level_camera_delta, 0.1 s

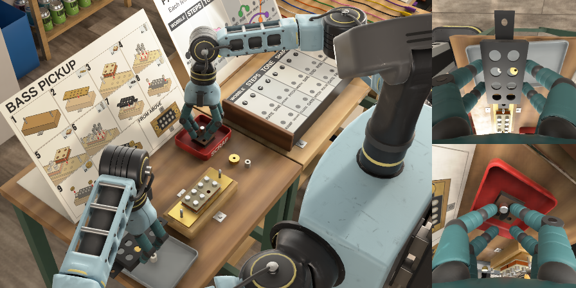R -22 977 953, -3 97 -25, 99 0 -11, 16, tips 18 -16 131, 19 16 131, -19 16 131, -19 -16 131. L -138 916 594, 0 100 0, -81 0 59, 48, tips 19 32 130, 19 -32 131, -19 -32 131, -19 32 131. Base. Camera 1016, 1 73 68, 100 -1 0

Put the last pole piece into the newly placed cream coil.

R500500500500500500492t500504500i500496500m500495500r500505500 L500500500500500500485t500488498i500519496m500520496r500481495 B500500500
